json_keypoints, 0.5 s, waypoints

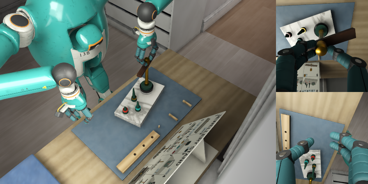R 403 -273 223, 0 0 -100, -96 -28 0, 32, tips 0 -25 145, 12 24 147, -12 24 146. L 392 112 244, 1 1 -100, 10 100 1, 22, tips 0 20 145, 12 -19 147, -12 -19 147. Base. Camera 915 -479 980, -45 45 -77, 73 69 -2
{"right": {"points": [403.3, -272.7, 342.7, 428.6, -265.5, 222.7, 378.4, -280.2, 222.7], "thumb": [0.0, -25.5, 145.4], "index": [11.5, 24.2, 146.5], "middle": [-11.5, 23.8, 146.1]}, "left": {"points": [391.2, 110.6, 364.4, 394.2, 133.0, 244.7, 390.1, 90.9, 244.2], "thumb": [0.0, 20.1, 145.4], "index": [11.5, -19.3, 146.9], "middle": [-11.5, -19.3, 146.5]}, "base": [0.0, 0.0, 0.000]}

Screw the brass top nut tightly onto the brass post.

{"right": {"points": [403.4, -272.8, 342.7, 428.8, -265.5, 222.8, 378.4, -280.4, 222.7], "thumb": [0.0, -24.9, 145.5], "index": [11.5, 23.6, 146.4], "middle": [-11.5, 23.9, 146.0]}, "left": {"points": [391.7, 111.3, 363.9, 398.1, 121.3, 244.0, 387.9, 103.2, 243.7], "thumb": [0.0, -1.1, 136.3], "index": [11.5, -1.9, 140.3], "middle": [-11.5, -3.2, 140.9]}}
